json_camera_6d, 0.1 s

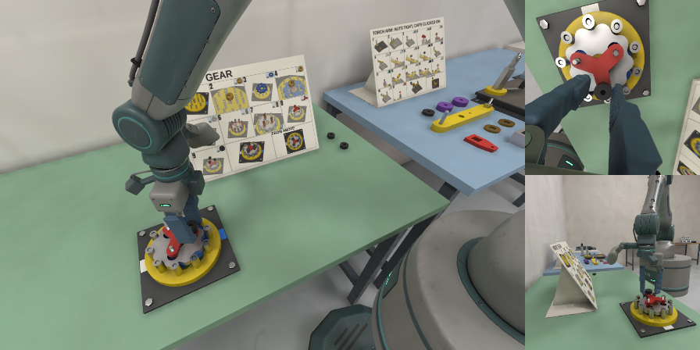R -152 98 511, 3 72 69, 5 -69 72, 36. Camera 499, -4 -72 -69
{"arm": {"position": [-0.152, 0.098, 0.511], "rotation": [-0.998, -0.010, 0.061, 0.051, -0.692, 0.720], "gripper": 0.036}}

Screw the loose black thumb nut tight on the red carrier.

{"arm": {"position": [-0.152, 0.098, 0.512], "rotation": [-0.998, -0.007, 0.059, 0.048, -0.691, 0.722], "gripper": 0.036}}
